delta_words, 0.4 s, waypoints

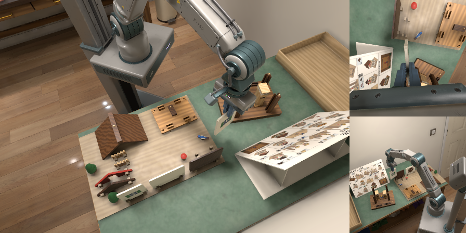R 134 588 344, 0 100 0, -63 0 78, 6. Base. Camera 841, -5 87 49, 100 6 0

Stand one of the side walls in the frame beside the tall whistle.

R right 91 up 42 away 77 ccw 30 close 6 B500500500
